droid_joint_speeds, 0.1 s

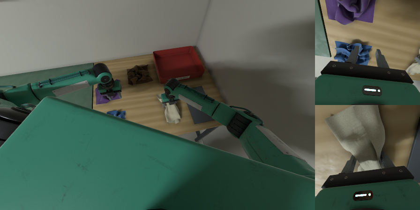R joints 48 4 -83 71 49 -80 37, 526 71 18, 0 -1 -100, 51 -86 1, 70. L joints 12 66 -37 118 58 -83 70, 413 390 131, -1 1 -100, 50 -87 -1, 50. Torso joints 787. Base. Head 18 62. Camera 116 22 779, 44 14 -88, 31 -95 0

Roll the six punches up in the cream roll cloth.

[-0.02, 0.01, 0.02, 0.01, 0.00, 0.02, 0.03, 0.42, 0.00, 0.00, 0.00, 0.00, 0.00, 0.00, 0.00, 0.55, 0.000, 0.000, 0.000, 0.00, 0.00, 0.00]
